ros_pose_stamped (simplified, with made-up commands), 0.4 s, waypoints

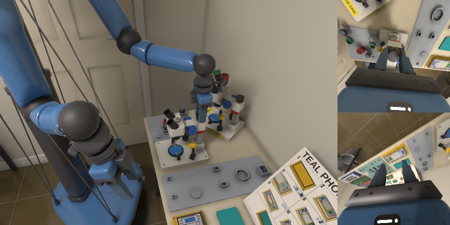R 396 -391 299, 32 0 -95, 0 100 0, 44. L 568 4 205, 2 -1 -100, 34 -94 1, 33. Base. Camera 543 -684 801, -11 75 -65, 99 14 -1
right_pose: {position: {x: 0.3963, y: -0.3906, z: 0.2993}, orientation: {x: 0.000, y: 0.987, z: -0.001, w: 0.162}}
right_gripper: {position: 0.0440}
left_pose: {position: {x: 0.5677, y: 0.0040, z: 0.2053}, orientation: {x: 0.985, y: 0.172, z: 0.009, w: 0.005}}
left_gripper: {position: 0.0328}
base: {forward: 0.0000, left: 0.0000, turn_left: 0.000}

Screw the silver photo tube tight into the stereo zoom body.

right_pose: {position: {x: 0.3960, y: -0.3906, z: 0.2994}, orientation: {x: 0.000, y: 0.987, z: -0.002, w: 0.162}}
left_pose: {position: {x: 0.5671, y: 0.0044, z: 0.2059}, orientation: {x: 0.986, y: 0.168, z: 0.008, w: 0.005}}
left_gripper: {position: 0.0478}
base: {forward: -0.0001, left: 0.0000, turn_left: 0.000}
